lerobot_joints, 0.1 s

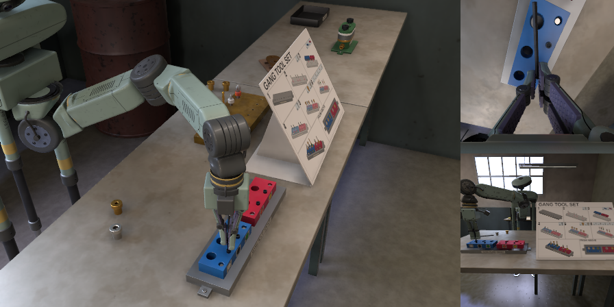R joints -20 117 100 64 61 93 -153, 828 -143 91, 0 -1 -100, 94 34 0, 3. Torso joints 572. Base. Camera 1118 -765 767, -34 75 -56, 91 41 -1
{"j1.pos": -20.1, "j2.pos": 116.8, "j3.pos": 99.8, "j4.pos": 64.0, "j5.pos": 61.4, "j6.pos": 93.0, "j7.pos": -152.7, "grip.pos": 3, "t1.pos": 571.8, "forward.pos": 0.0, "left.pos": 0.0, "turn_left.pos": 0.0}

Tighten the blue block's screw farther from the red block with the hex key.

{"j1.pos": -20.2, "j2.pos": 115.8, "j3.pos": 98.4, "j4.pos": 64.1, "j5.pos": 62.8, "j6.pos": 93.6, "j7.pos": -140.6, "grip.pos": 0, "t1.pos": 571.5, "forward.pos": -0.1, "left.pos": 0.0, "turn_left.pos": 0.0}
